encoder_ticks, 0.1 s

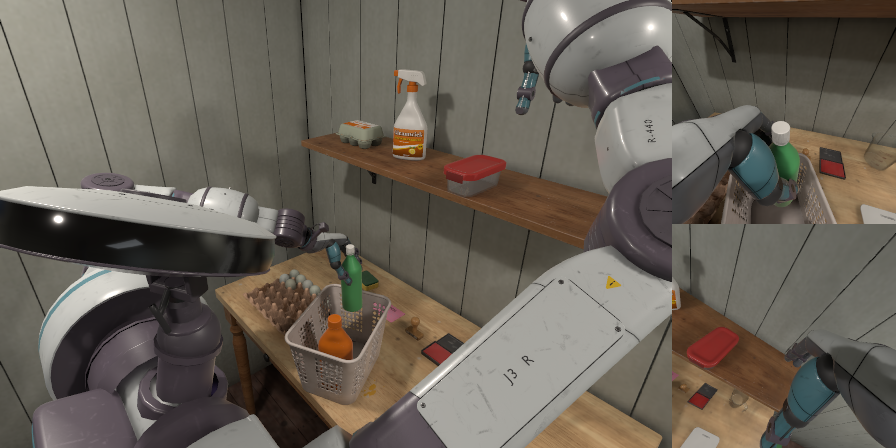R joints 136 18 -72 65 78 -102 45, 764 -26 1633, 0 0 -100, 100 0 0, 119, tips 21 -14 152, 30 130 154, 6 130 155. L joints -25 99 29 123 52 -41 101, 643 383 1106, 26 -46 -85, -87 -50 1, 52, tips 21 -21 153, 29 -92 154, 5 -95 154. Torso joints 528. Camera -15 -409 1781, 54 71 -45, 79 -62 -3
3601,2253,1225,2783,2933,892,2555,119,21,-14,152,30,130,154,6,130,155,1765,3173,2376,3451,2634,1582,3193,52,21,-21,153,29,-92,154,5,-95,154,528

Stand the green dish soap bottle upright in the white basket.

3601,2253,1225,2784,2933,892,2555,119,21,-14,152,30,130,154,6,130,155,1716,3184,2367,3444,2561,1617,3254,37,23,-51,146,29,-71,149,6,-83,151,529
